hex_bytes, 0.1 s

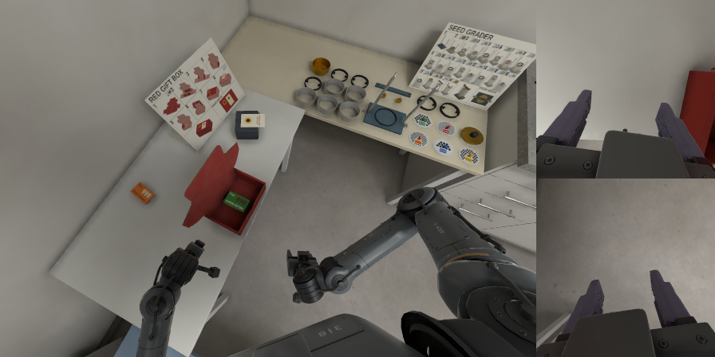R 114 815 5, 2 93 38, 100 0 -5, 61. L -264 751 3, -22 97 13, 51 0 86, 84. Base. Camera 876, 0 93 36, 100 0 0

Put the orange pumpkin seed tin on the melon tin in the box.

80080080080080080059F8CF77E8608038128251B7800800800
